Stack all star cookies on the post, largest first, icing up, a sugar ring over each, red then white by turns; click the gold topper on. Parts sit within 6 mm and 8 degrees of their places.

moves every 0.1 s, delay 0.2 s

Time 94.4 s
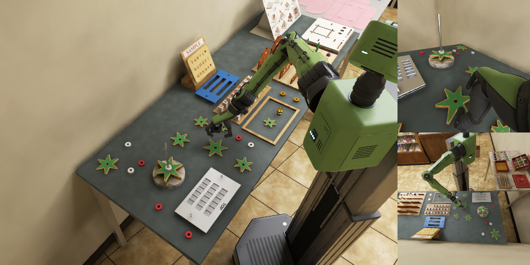C549 R529774477497590458400500508032t516514609i516580610m506543574r490540566e601680520

R498504495500512501500
R497505494499514501500
R496507493499516501500
R496510493500516501500
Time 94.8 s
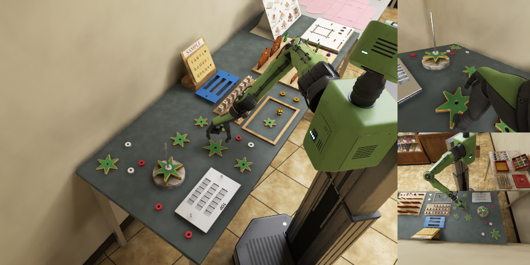C549 R528775476490590458402499522045t515505622i515588622m506543574r490540566e607686518

R497512494501514500500
R498513496500512499500
R499513498500510499500
R499512499500507498500t499500500
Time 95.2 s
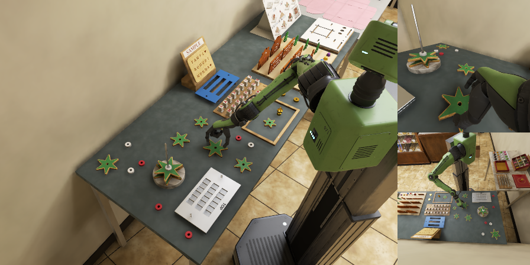C549 R526779473480590462410498543045t515506622i515588622m506543574r490540566e616701509

R500510499500504499500
R500507500500502499500
R500503500
R500502500t498500500
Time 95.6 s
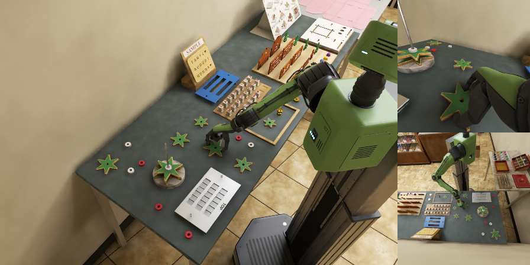C549 R526784473477590464415500553045t514506622i515588622m506543574r490540566e620710502

R500502500500500500500t497500500
hold
R499503500t500500498i500496495
R497508499501501500500t501506491i501488485
R496513497501502500500t501511485i501489486
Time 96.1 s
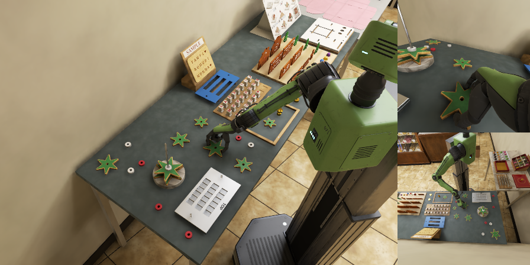C549 R526785473477590464416500554044t515507622i515588622m506543574r490540566e620710502

R496512497t500512487i501490491
Rt498503501i500501503
Rt497501507i500495505m500500498r500500498
Rt498503506i501492503m500500497r500500497
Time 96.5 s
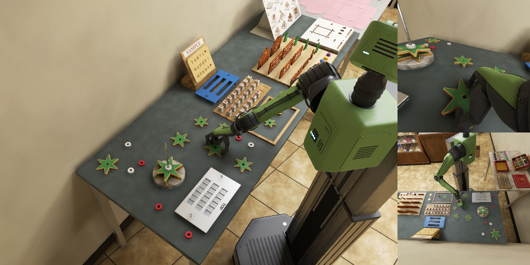C549 R525788471476591465417500555035t518513610i515582608m506543574r490540566e621714498

R499504501i501490500m500500497
R498500501t498504502i501491499m500500497r500500497
R497493500501499500500m500500497r500500497
R494480498502498501500m500500497
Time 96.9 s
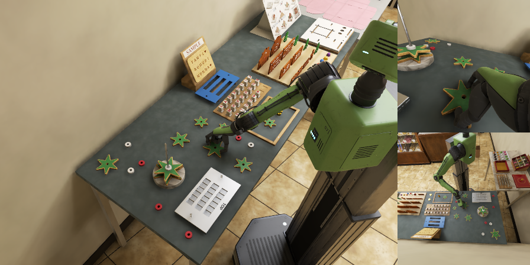C549 R526787472476590464417500555034t518514615i515582613m506544571r490540563e621713499

R491468495503498501500t500507500i501494499m500500497r500500497
R487461492503502501500
R484458488503506501500t501508499m500500497r500501497
R483458486503510501500
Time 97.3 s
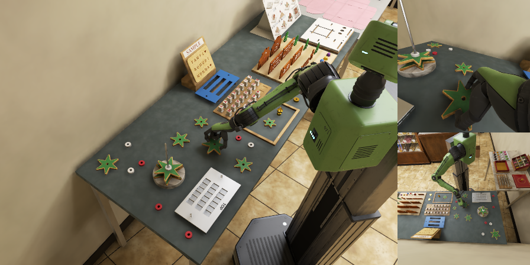C549 R523777470477591467416498554035t516512617i515580614m506544567r490540559e618708504

R484460486502512501500m500500497r500501498
R484461486502512502500
R482460486501511502500
R480459485501510502500m500501499r500502499
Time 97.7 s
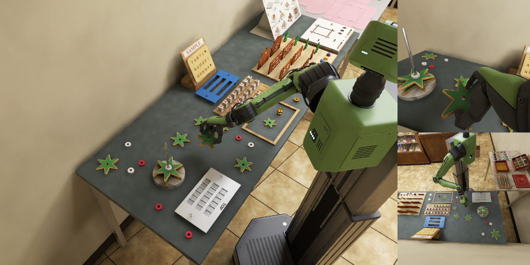C549 R516759465471592474425495566034t516513616i515580614m506544564r490541557e612710504

R479458485501508502500
R477458484500505501500
R474460482499503501500
R471464480498500500500
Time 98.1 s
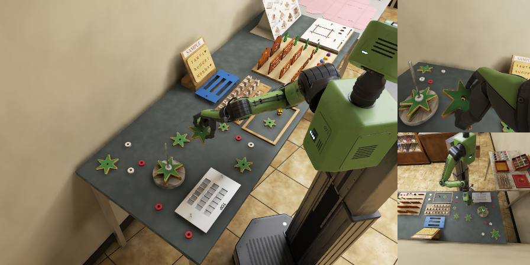C549 R507741459465591479435492575035t516513616i515580614m506545563r490543556e601723492

R467469478498497500500
R463479475498494499500
R461490473497492498500
R462499474497492498500
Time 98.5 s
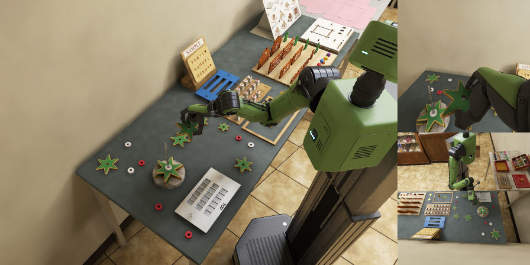C549 R494727449465591476433494574035t516513616i515580614m506545563r490543556e580732475

R466505477498492499500t502507499i500494499
R473507482498493499500
R480506486499495500500
R487504491499497500500
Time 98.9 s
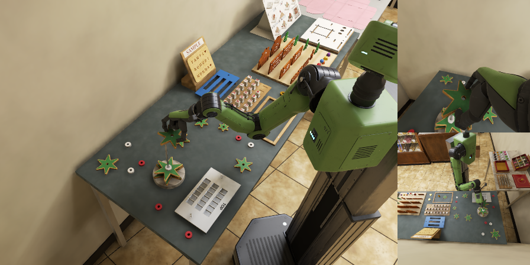C549 R479727438472591469425499566035t517513616i515581614m506545563r490543556e565732458

R492502495
R496501498
R499500499
hold
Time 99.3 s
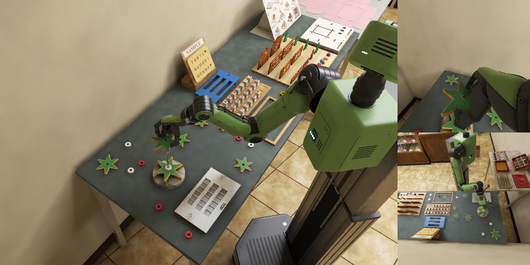C549 R473728435473591467422500563035t518513616i515581614m506545563r490543556e561732453

hold
R500501500
R500502501
R500504501
R500506501t499507499
R500508500500500500500
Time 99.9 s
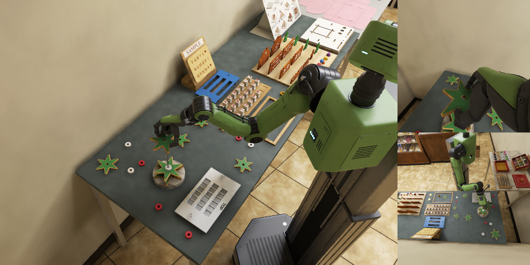C549 R473729435473590467422500563035t518513616i515581614m506545563r490543556e561732453

R500510500
R500512500500499500500
R500515500
R500520500500499500500
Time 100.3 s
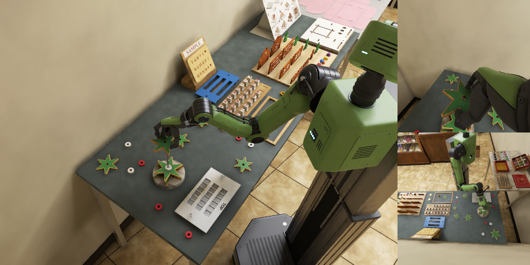C549 R473732435473590467422500563035t517512616i515580613m506545563r490543556e563733453

R500527500500498500500
R500535500500498500500
R500540500500498500500
R500543500500497501500
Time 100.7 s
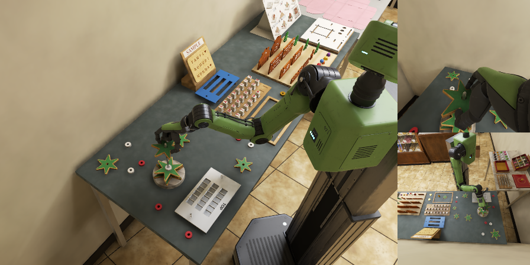C549 R473743435474591466421500561035t516513616i515580613m506545563r490543556e570735454

R500542500500497501500
R500536500500498500500
R500530500500499500500
R500523500500499500500
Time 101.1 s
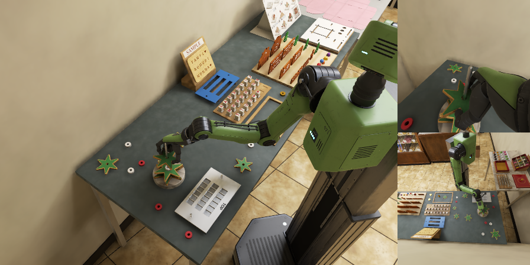C549 R473759435475590465419500558035t516513616i515580613m506545563r490543556e575737453

R500517500500499500500
R500510500
R500505500
R500502500
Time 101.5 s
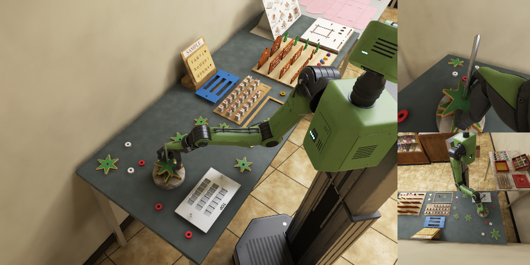C549 R473770435476590465417500556035t516513616i515580613m506545563r490543556e578738453

hold
hold
R500498501t500503500i500497500
R500495501t499500500i500499500
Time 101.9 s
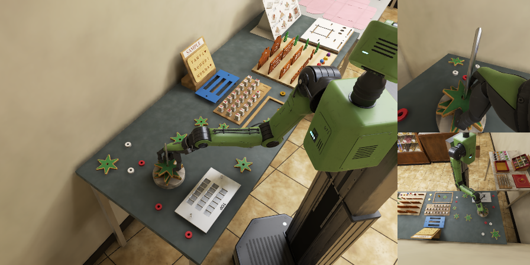C549 R473771435476590464417500556035t517513616i515581613m506545563r490543556e578738453

R500493501t500498503i500501503
R502492503t500498505i500503505
R508490511501502500500t501498506i500504506
R514487520502504500500t500499504i500503505m500500501
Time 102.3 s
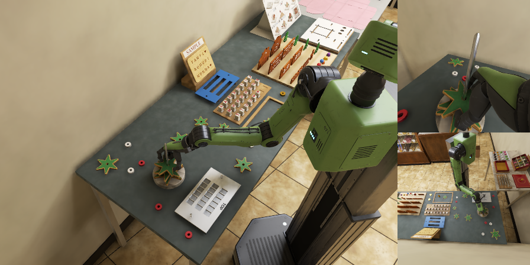C549 R473769435476591465418500557038t516511617i515582615m506545563r490543556e578738453

R521485528503507499500t499498501i500502503m500499505r500498505
R523482530503508499500t499498499m500500506r500499505
R516469516502506499500i501501500m500500506r500499505
R505455499502503500500t499498499m500500506r500499505
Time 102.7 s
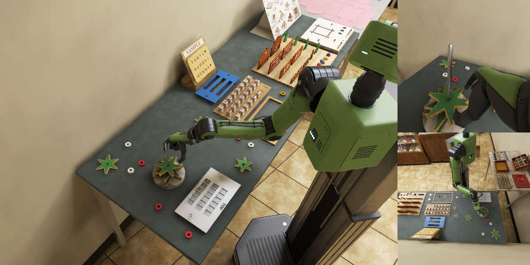C549 R480763445474592470422499563041t516509622i514586621m506544566r490542558e582737460

R495449485501499501500i500501500m500499505r500499505
R491451477500497501500i500501500r500499504
R489452474499495500500m500500502r500499502
R488453473499494500500
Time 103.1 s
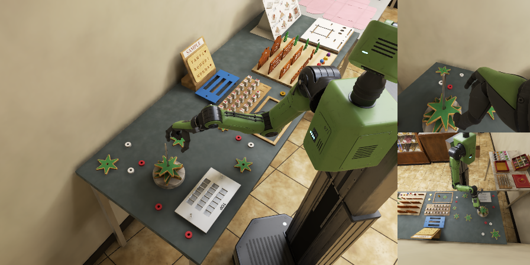C549 R482744444473592472424497565043t515507621i515587621m506543573r490541564e579736464

R487454472498493501500
R486455471498493501500
R487457472498492501500
R487461473499492502500
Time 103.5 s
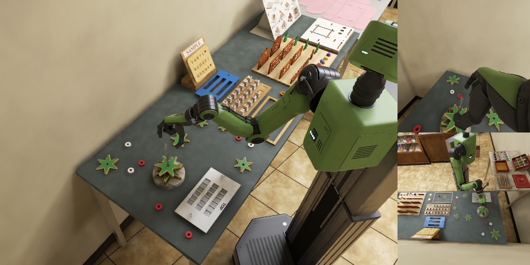C549 R477724432474591468418497558044t515507621i515588621m506544574r490540566e563733453

R489473476499493501500
R491488479499494500500
R494501487499496500500
R498509495
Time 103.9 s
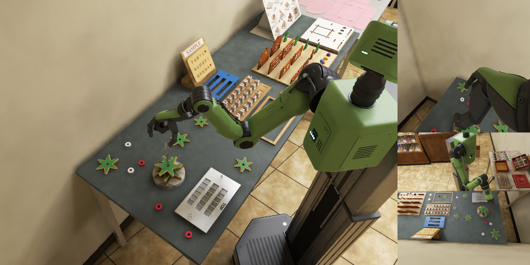C549 R472710421477590464413497548044t515507621i515588621m506544574r490540566e550726441

R500508500
hold
hold
hold
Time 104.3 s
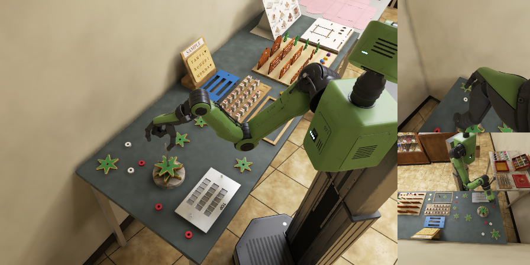C549 R471712419478590462411497546044t515507621i515588621m506544574r490540566e550726439

B500500499
B500500493
B500500480
B500500465
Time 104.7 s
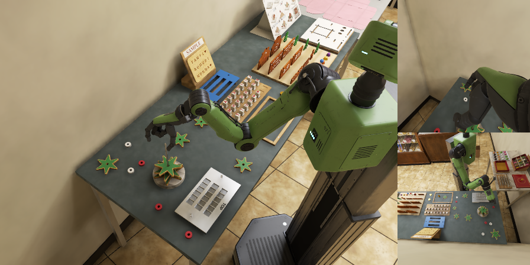C549 R471713419478590463412497547044t515507621i515588621m506544574r490540566e550726439

R501500501 B500500452
R501500502 B500500442
B500500434
B500500428
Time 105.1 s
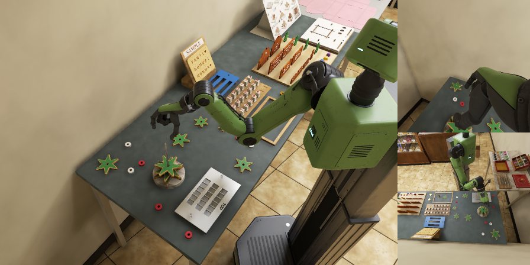C549 R474713436474590465417497556044t515507621i515588621m506544574r490540566e554726445

R501499500500500499500 B500500425
B500500426
R500500500500500500500 B500500429
B500500436
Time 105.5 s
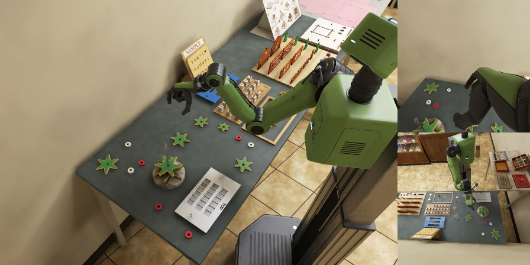C549 R486712468467590472432498573044t515507621i515588621m506544574r490540566e565726459

B500500445
B500500455
R499500499 B500500468
B500500482
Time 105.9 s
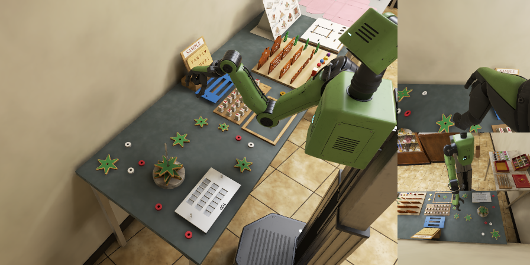C549 R501713493463590478446498584044t515507621i515588621m506544574r490540566e578726470

R499500499 B502500498
B509500515
R498500500500500500500 B520501533
R496501500 B530501548
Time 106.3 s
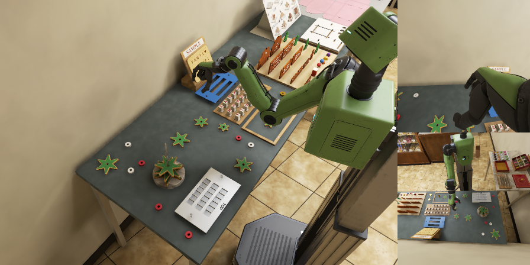C549 R504712497461590480449498586044t515507621i515588621m506544574r490540566e582726473

R494502500 B538502558
R496502499 B542502565
B543503567
B540502563
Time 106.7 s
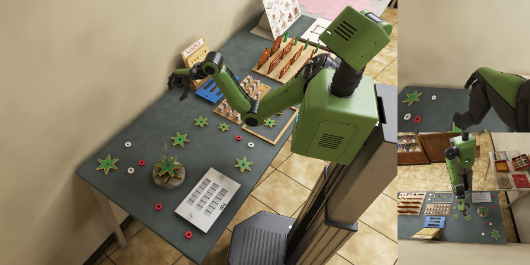C549 R477712482465590474437498578044t515507621i515588621m506544574r490540566e562726470

B535502554
B526501541
B516501526
R504498501
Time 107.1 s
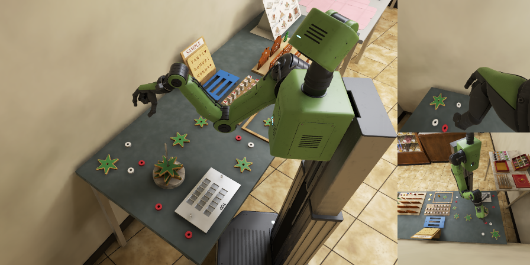C549 R449713459471590468424498565044t515507621i515588621m506544574r490540566e533726462

hold
R504498501
hold
hold
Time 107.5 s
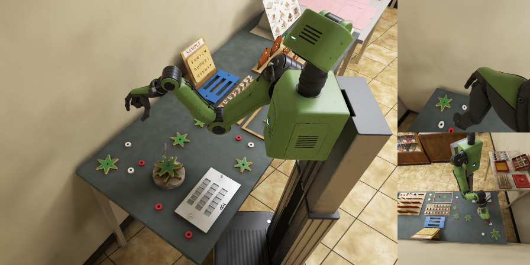C549 R446712455471590467422498563044t515507621i515588621m506544574r490540566e526726459

hold
hold
hold
R501509500t500502496i500494491
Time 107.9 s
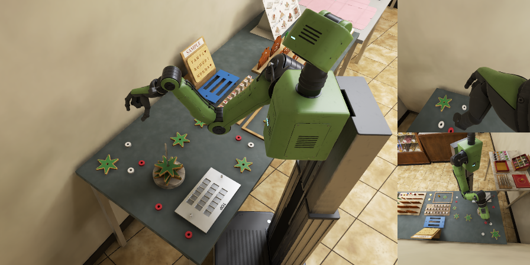C549 R445713455471590468422498563044t515507621i515588621m506544574r490540566e527726459

R499520500500500499500t501511487i501488486
R499531500t501511487i501489488
R500539499500499499500t500506495i500501500
R501545499t499501500i500499500m500500498r500500499
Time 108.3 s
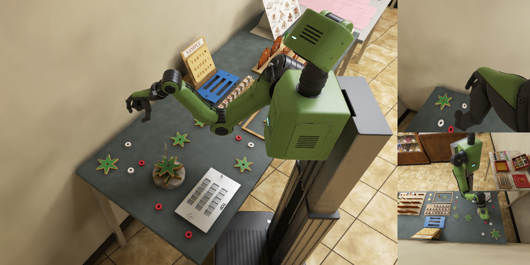C549 R445718456472590467422499563032t516514613i516578611m506544574r490540566e529728459

R500547500500499500500t500501498i500498498m499500500r500500501
R500549500500499500500t501501496i501498496m500500501r500500501
R500550500500499500500i501499498m500500501r500500501
R500550500500499500500t500501499i500499500
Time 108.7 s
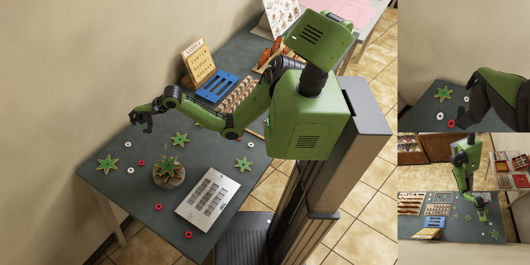C549 R445738455473591467421499562027t516518609i516575608m506544574r490540566e539734459

R500549500t500503499i500496499m500500499r500500499
R500547500500499500500t500501500i500499500m501500500
R500544500m500500501
R500538500m500500501
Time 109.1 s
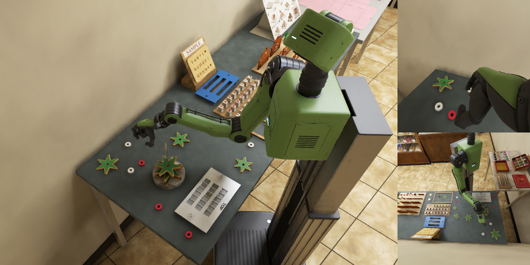C549 R445759455474591466420500560024t516520606i517573607m506544574r490540566e548737458

R501531500500500500500r500500501
R500522500
R500514500500500500500
R500507501
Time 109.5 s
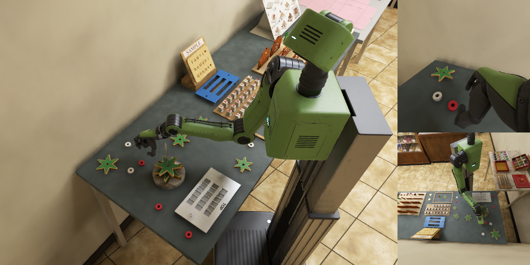C549 R445775455475590466420500560024t516519606i517574607m506544575r490540566e551739457

hold
hold
hold
R497502495500499500500
R493506490500497500500
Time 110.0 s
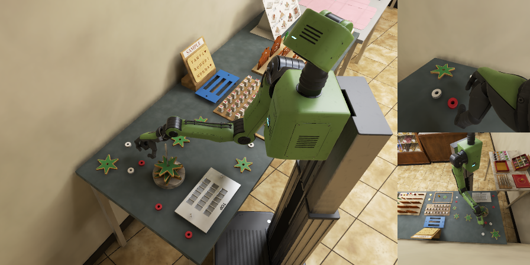C549 R445777455475590466420500560024t516519606i517574607m506544575r490540566e552739457

R491511486500496500500
R490516486500496500500
R494519491
R498517497
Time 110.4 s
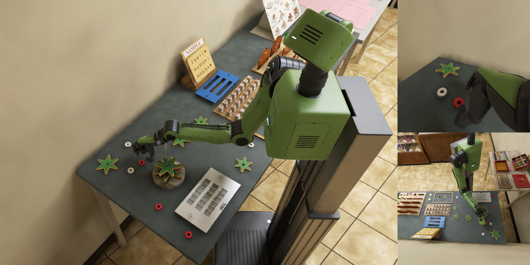C549 R443781451476591465417500556024t516519606i517574607m506544575r490540566e549738454

R500513500
R500508500
R500504500
hold
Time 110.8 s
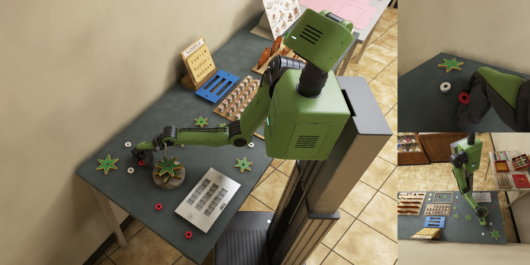C549 R441788449477590464417500555024t516519606i517574607m506544575r490540566e547737453

hold
hold
R500502500t501508500i501492500
R500504500t501511500i501488500
Ri501488500
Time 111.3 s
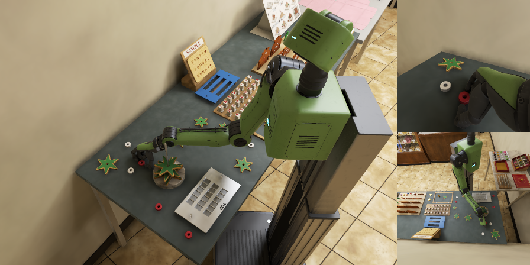C549 R441788449477590464417500555024t516520606i517574607m506544575r490540566e547737453

Rt500508500i501490500
Rt499497499i500499499m500500499r500500499
Rm500500497r500500497
R500502500
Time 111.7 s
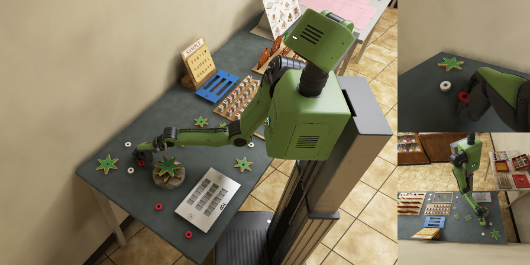C549 R441789449476590464417500555012t518527607i517565609m506544575r490540566e547737453

R501495501t500502500i501497500m500500497r500500497
R501488503499502500500i500497500m500500497r500500497
R500478508497505501500m500500497r500501498
R501469513496507501500t500502499r500501498
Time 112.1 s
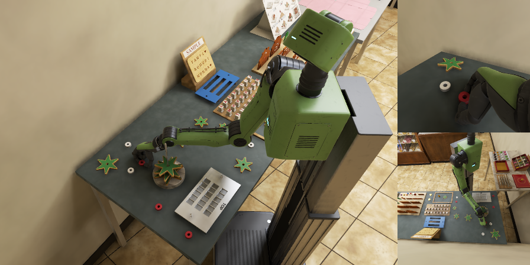C549 R441787450476590464417500555014t517525606i518564608m506544571r490540563e547737453

R503460513497508499500
R506454509497506498500m500500499
R509452500498503497500
R512453492499500497500
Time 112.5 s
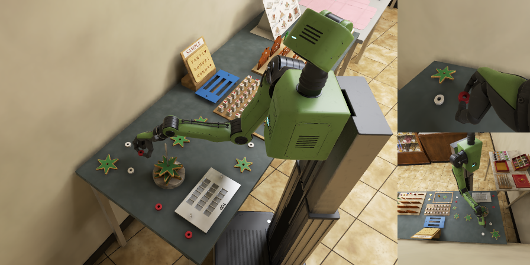C549 R442773454473589462423504564013t518526606i517564608m506544569r490541561e549738456

R514453488501496498500
R516453487503493498500
R521455487504492497500
R525457486504491497500
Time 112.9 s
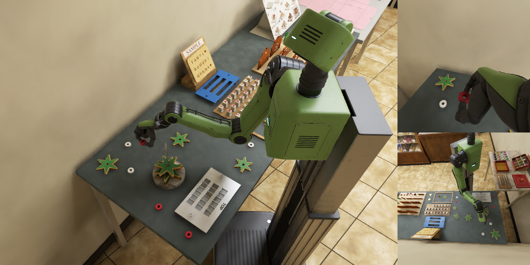C549 R448753452476590463422506563013t518526606i517564608m506544568r490541561e548737456

R529460485504491498500
R532464483503491499500
R530472479501490502500
R526481475499490504500
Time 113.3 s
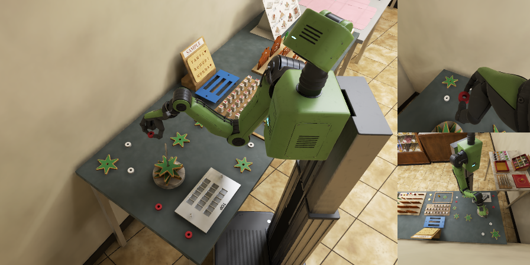C549 R460735447483592465415504553013t518526606i517564608m506544568r490541561e546737453

R521493476498492504500
R516502480498494503500
R511505487
R507504493499498500500
